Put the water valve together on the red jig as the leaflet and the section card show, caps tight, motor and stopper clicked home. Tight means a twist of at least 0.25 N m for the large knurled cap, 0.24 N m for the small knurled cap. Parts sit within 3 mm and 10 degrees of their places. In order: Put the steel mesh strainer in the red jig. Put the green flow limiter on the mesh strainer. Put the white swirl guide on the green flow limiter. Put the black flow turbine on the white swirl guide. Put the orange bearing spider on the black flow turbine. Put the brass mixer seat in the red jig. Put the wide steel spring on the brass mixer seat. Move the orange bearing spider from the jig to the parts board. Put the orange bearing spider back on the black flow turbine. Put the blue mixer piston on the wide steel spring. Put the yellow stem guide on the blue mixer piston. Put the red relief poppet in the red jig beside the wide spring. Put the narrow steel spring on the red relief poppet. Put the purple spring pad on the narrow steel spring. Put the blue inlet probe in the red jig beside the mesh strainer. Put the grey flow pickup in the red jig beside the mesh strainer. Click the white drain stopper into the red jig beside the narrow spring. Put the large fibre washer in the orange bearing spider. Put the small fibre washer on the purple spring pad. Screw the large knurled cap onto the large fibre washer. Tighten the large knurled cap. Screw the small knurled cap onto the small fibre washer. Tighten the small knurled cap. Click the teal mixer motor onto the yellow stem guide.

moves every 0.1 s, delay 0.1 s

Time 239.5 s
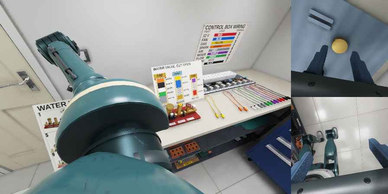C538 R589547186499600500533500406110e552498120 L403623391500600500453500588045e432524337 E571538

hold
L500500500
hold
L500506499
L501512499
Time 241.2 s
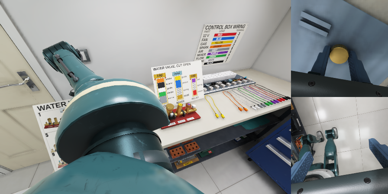C538 R589547186499600499533500406110e552498120 L403631391500600500454500589035e432530339 E571538

hold
hold
L500495500
L502491502500499500500
L511490514500496500500
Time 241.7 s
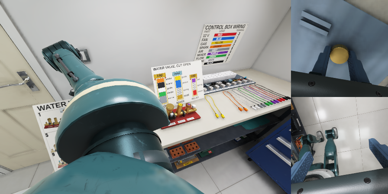C538 R589547186499600499533500406110e552498120 L403629391500600500454500589034e432530339 E571538

L524492528500491500500
L535492536499487500500
L541491535499483500500
L546489528500481500500
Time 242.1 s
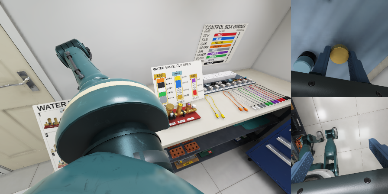C538 R589547186499600499533500406110e552498120 L414626403500600500441500581034e438529344 E571538

L549487521500481500500
L552486514500482500500
L554485508499481500500
L554485501500481500500
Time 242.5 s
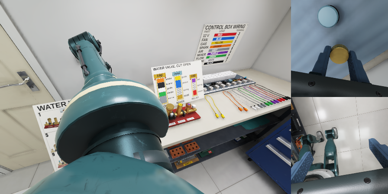C538 R589547186500600499533500406110e552498120 L435621411500600500421500561034e447525349 E571538

L555484495500481500500
L555485489500481500500
L553486486499481500500
L552487483499481499500
